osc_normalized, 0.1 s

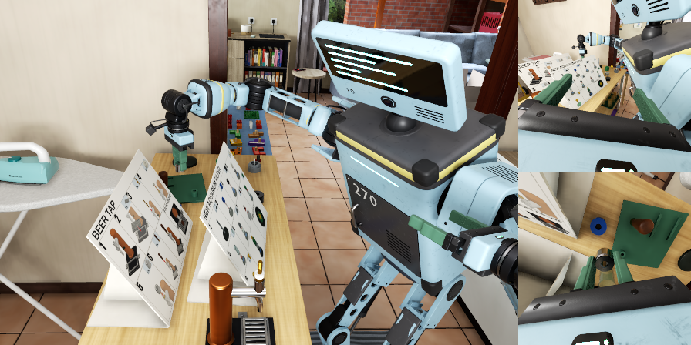R 493 -498 176, 0 0 -100, 14 -99 0, 31. L 258 268 376, 3 -100 -7, -98 -1 -21, 110. Base. Camera 843 631 783, -44 -76 -48, -88 48 4

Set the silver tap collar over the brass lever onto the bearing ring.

[0.014, 0.112, 0.097, -0.003, -0.001, 0.054, 0.59, 0.000, 0.000, 0.000, 0.000, 0.000, 0.000, -1.00, 0.000, 0.000, 0.000]
